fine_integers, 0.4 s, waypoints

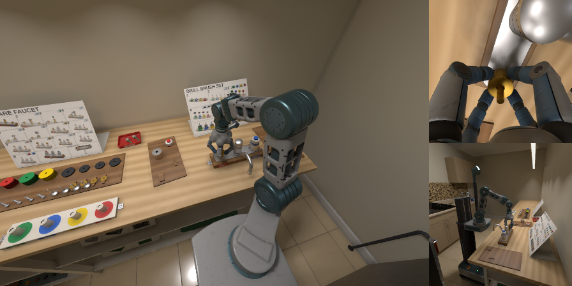R 488 -27 82, 0 0 -100, -91 42 0, 38, tips 0 -28 158, 28 0 158, 0 28 158, -28 0 158. Base. Head -16 47. Camera 16 141 683, 65 -19 -73, -28 -96 0
48788,-2703,8174,-16885,26432,14,3755,0,-2818,15834,2837,0,15826,0,2837,15842,-2823,0,15811,0,0,0,-2792,8215

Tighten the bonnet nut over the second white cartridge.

48799,-2730,8049,-4734,31001,-23,1844,0,-15,14285,-926,0,13509,0,-1024,13404,950,0,13458,-1,0,0,-2772,8204
